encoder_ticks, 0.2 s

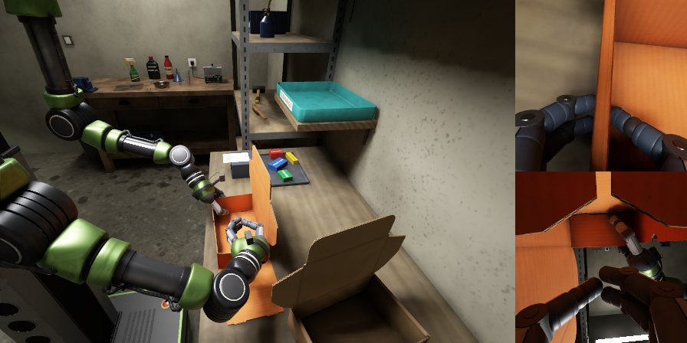R joints 13 8 58 93 -65 147, 519 -84 114, -5 98 -21, -100 -7 -5, 0, tips 0 -7 142, 12 7 144, -12 6 144. L joints -14 -13 89 46 -43 69, 481 85 23, 56 2 -83, 5 -100 0, 10, tips 0 15 143, 12 -12 143, -12 -12 143. Torso joints 815. Base. Camera 470 -558 599, 16 82 -55, 98 -18 1
2192,2142,2705,3108,1312,3716,0,0,-7,142,12,7,144,-12,6,144,1884,1905,3062,2572,1561,2836,10,0,15,143,12,-12,143,-12,-12,143,815,0,0,2048

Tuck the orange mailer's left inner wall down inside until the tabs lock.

2096,2092,2818,3175,1406,3509,3,0,-12,145,12,11,146,-12,10,146,1928,1923,3037,2614,1511,2760,0,0,-10,129,12,4,137,-12,4,137,815,0,0,2048
